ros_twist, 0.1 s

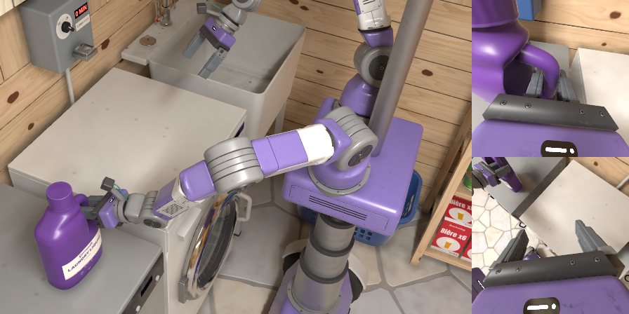R 488 2 353, 40 50 -77, 78 -63 0, 94. L 588 447 159, 93 8 -35, 5 -99 -9, 29. Camera -48 1140 1206, 24 -68 -69, -92 -39 7

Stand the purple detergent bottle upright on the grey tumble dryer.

right_twist: {linear: {x: 0.000, y: 0.000, z: 0.000}, angular: {x: 0.00, y: 0.00, z: 0.00}}
right_gripper: {position: 0.094}
left_twist: {linear: {x: 0.000, y: 0.000, z: 0.000}, angular: {x: 0.00, y: 0.00, z: 0.00}}
left_gripper: {position: 0.044}
